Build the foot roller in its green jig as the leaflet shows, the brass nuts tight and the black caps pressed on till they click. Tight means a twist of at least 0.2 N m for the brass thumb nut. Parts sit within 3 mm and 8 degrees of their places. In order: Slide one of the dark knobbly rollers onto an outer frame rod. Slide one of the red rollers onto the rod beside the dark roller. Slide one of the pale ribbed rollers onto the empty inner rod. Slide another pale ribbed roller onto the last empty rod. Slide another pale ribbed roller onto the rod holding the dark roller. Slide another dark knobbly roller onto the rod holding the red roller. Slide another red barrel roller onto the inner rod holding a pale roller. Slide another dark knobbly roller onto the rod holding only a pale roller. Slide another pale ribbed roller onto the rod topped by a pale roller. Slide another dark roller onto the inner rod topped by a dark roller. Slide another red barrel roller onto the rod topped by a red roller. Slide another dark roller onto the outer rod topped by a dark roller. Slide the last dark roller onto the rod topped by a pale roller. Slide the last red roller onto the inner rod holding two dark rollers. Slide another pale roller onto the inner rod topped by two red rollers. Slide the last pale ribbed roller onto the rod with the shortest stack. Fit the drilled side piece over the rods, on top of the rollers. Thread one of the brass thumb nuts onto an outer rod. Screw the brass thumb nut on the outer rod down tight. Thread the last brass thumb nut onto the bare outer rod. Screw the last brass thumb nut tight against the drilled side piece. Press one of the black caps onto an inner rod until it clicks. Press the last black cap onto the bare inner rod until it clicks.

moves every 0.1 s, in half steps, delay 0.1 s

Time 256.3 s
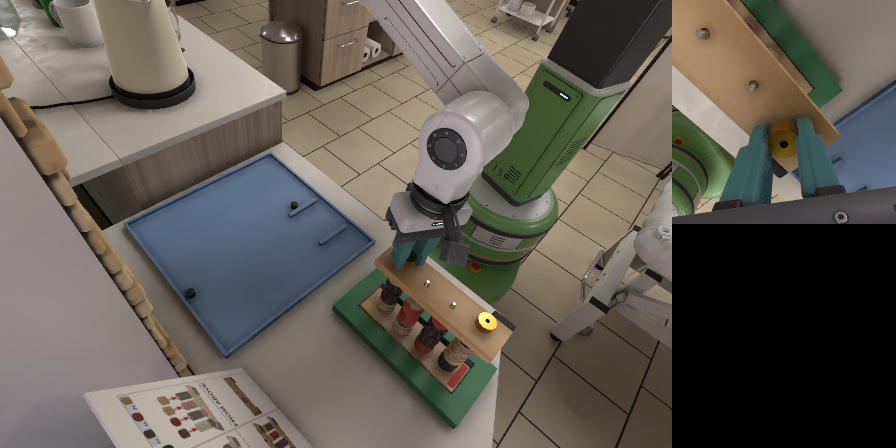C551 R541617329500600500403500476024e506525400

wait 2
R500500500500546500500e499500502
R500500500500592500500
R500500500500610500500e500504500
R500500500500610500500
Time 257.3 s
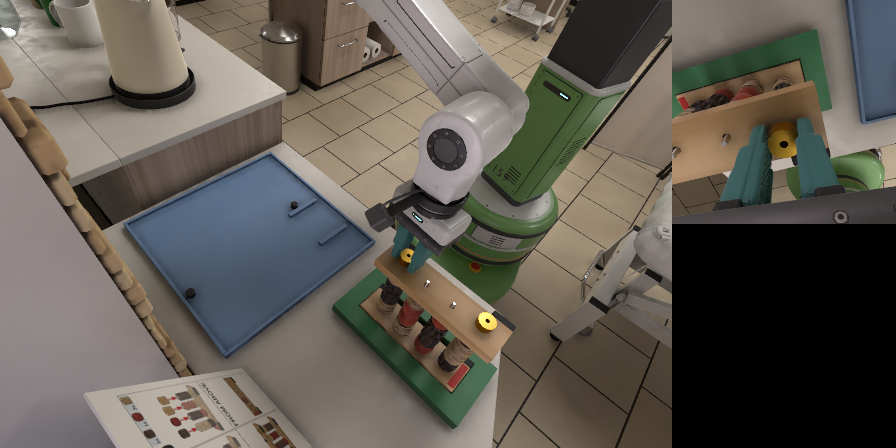C551 R541617329500600500446500584024e506526401

R500500500500612500500
R500500500500610500500
R500500500500610500500e496510505
R500500500500612500500
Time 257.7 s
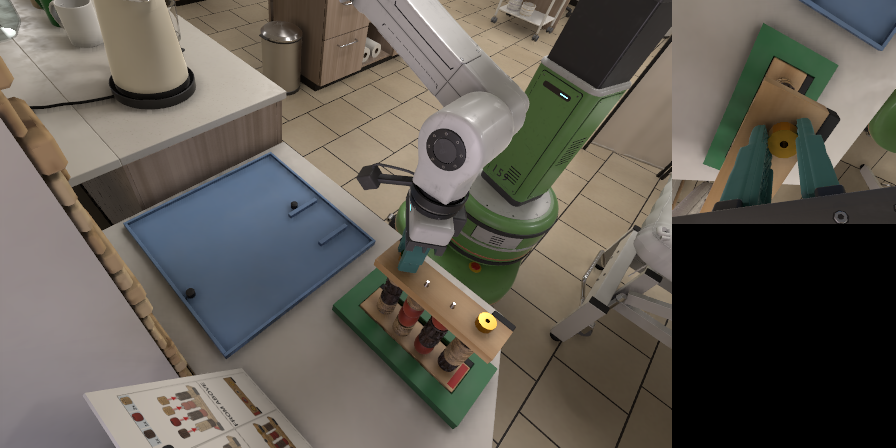C551 R541617329500600500523500597024e506528401

R500500500500612500500e500502500
R500498500500612500500
R500498500500610500500
R500498500500610500500e499508502
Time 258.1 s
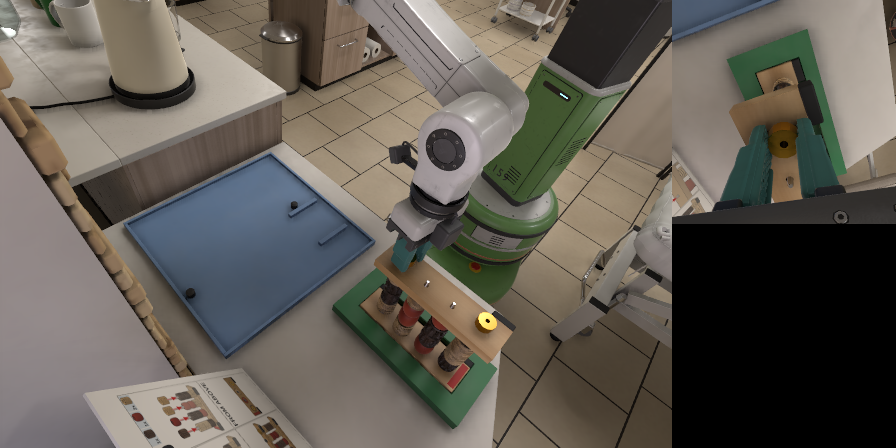C551 R541617329500600500587500549024e506529402

R500498500500612500500
R500498500500612500500
R500498500500612500500e497508501
R500498500500612500500
